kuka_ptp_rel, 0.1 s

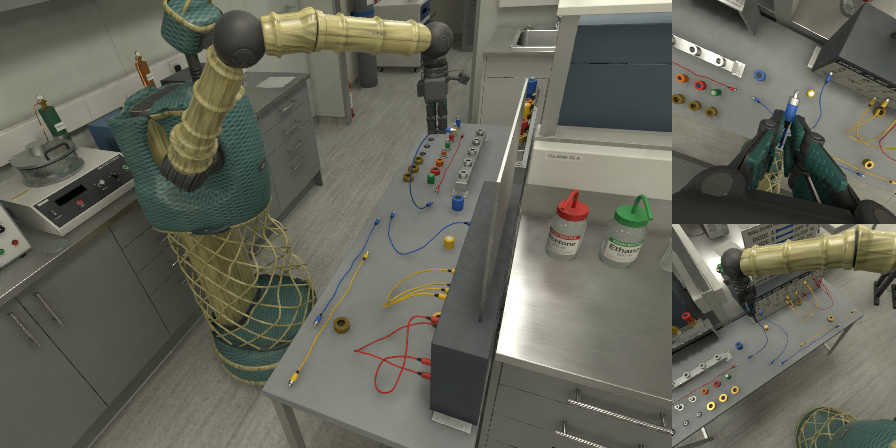R joints 141 12 40 81 -34 -73 39, 816 -40 359, 5 1 -100, -3 -100 -1, 11. Torso joints 613. Camera 914 -1163 875, -30 74 -60, 95 28 -12

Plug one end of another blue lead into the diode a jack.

PTP_REL {A1 -0.61, A2 1.09, A3 -1.02, A4 1.81, A5 -1.03, A6 1.76, A7 0.47}
GRIP(0.0)
